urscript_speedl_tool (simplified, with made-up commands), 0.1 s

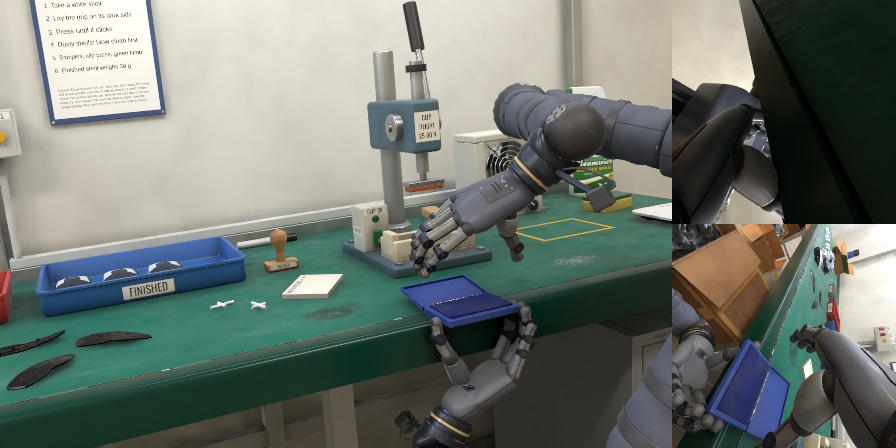R 160 256 915, -19 87 46, -95 -3 -32, 96, tips 15 -25 116, 21 119 116, 4 119 117, -13 120 114, -28 115 95. L 165 326 906, -1 -100 5, -95 -1 -30, 96, tips 15 15 120, 21 -107 123, 4 -109 123, -13 -105 121, -28 -103 103. Camera 1076, -2 20 98, 100 9 0

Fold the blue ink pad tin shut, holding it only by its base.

right: speedl(in_tool([0.000, 0.000, 0.000, 0.00, 0.00, 0.00]), a=5)
right: rq_move(0)
right: set_thumb([0.000, 0.000, 0.000])
right: set_index([0.000, 0.000, 0.000])
right: set_middle([0.000, 0.000, 0.000])
right: set_ring([0.000, 0.000, 0.000])
right: set_little([0.000, 0.000, 0.000])
left: speedl(in_tool([0.000, 0.000, 0.000, 0.00, 0.00, 0.00]), a=5)
left: rq_move(10)
left: set_thumb([0.000, -0.016, 0.003])
left: set_index([0.000, 0.012, 0.010])
left: set_middle([0.000, 0.016, 0.009])
left: set_ring([0.000, 0.011, 0.000])
left: set_little([-0.001, 0.012, 0.011])
